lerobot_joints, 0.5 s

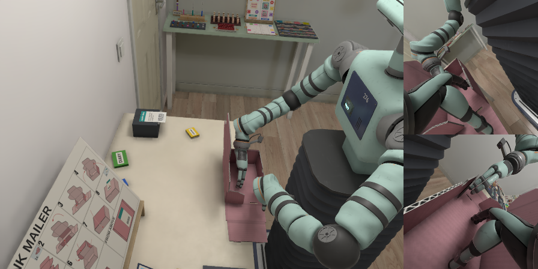R joints 23 25 -40 94 79 -74 -31, 375 -49 12, 8 3 -100, 1 100 3, 81, tips 13 -11 103, 18 89 104, 4 89 105. L joints 51 52 -83 111 90 -38 -16, 306 74 50, -10 -6 -99, -5 100 -5, 81, tips 13 10 103, 16 -88 104, 3 -89 105. Torso joints 333. Base. Camera 540 779 907, 0 -77 -64, -100 -4 6
{"right_j1.pos": 23.1, "right_j2.pos": 25.3, "right_j3.pos": -40.4, "right_j4.pos": 94.2, "right_j5.pos": 79.4, "right_j6.pos": -74.2, "right_j7.pos": -31.2, "right_grip.pos": 100, "right_thumb_x.pos": 13.0, "right_thumb_y.pos": -10.8, "right_thumb_z.pos": 103.2, "right_index_x.pos": 17.6, "right_index_y.pos": 89.0, "right_index_z.pos": 104.2, "right_middle_x.pos": 3.8, "right_middle_y.pos": 89.5, "right_middle_z.pos": 104.8, "left_j1.pos": 50.7, "left_j2.pos": 51.8, "left_j3.pos": -83.1, "left_j4.pos": 110.7, "left_j5.pos": 89.6, "left_j6.pos": -37.7, "left_j7.pos": -16.4, "left_grip.pos": 100, "left_thumb_x.pos": 13.1, "left_thumb_y.pos": 10.4, "left_thumb_z.pos": 103.3, "left_index_x.pos": 15.8, "left_index_y.pos": -87.8, "left_index_z.pos": 104.0, "left_middle_x.pos": 3.3, "left_middle_y.pos": -89.1, "left_middle_z.pos": 105.0, "t1.pos": 333.1, "forward.pos": 0.0, "left.pos": 0.0, "turn_left.pos": 0.0}

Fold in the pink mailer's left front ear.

{"right_j1.pos": 23.1, "right_j2.pos": 25.0, "right_j3.pos": -40.7, "right_j4.pos": 93.2, "right_j5.pos": 79.1, "right_j6.pos": -74.0, "right_j7.pos": -31.6, "right_grip.pos": 100, "right_thumb_x.pos": 14.5, "right_thumb_y.pos": -8.7, "right_thumb_z.pos": 104.2, "right_index_x.pos": 17.5, "right_index_y.pos": 89.1, "right_index_z.pos": 104.7, "right_middle_x.pos": 2.6, "right_middle_y.pos": 92.7, "right_middle_z.pos": 105.7, "left_j1.pos": 50.5, "left_j2.pos": 52.9, "left_j3.pos": -83.0, "left_j4.pos": 110.6, "left_j5.pos": 91.7, "left_j6.pos": -37.5, "left_j7.pos": -19.0, "left_grip.pos": 100, "left_thumb_x.pos": 13.8, "left_thumb_y.pos": 10.6, "left_thumb_z.pos": 103.7, "left_index_x.pos": 19.3, "left_index_y.pos": -88.1, "left_index_z.pos": 103.3, "left_middle_x.pos": 3.3, "left_middle_y.pos": -89.2, "left_middle_z.pos": 104.9, "t1.pos": 332.8, "forward.pos": 0.0, "left.pos": 0.1, "turn_left.pos": 0.0}
